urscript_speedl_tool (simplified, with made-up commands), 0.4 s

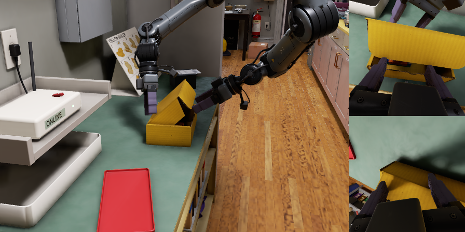R -83 457 1239, 4 91 -40, -20 40 89, 84. L 83 428 1229, -83 54 14, 16 0 99, 80. Base. Camera 1350, 0 36 93, 100 0 0

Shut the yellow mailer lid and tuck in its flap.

right: speedl(in_tool([-0.001, 0.001, 0.000, -0.05, 0.02, -0.01]), a=5)
right: rq_move(27)
left: speedl(in_tool([-0.001, 0.000, 0.048, 0.01, -0.27, 0.00]), a=5)
left: rq_move(39)
set_base([0.000, 0.000, 0.000])
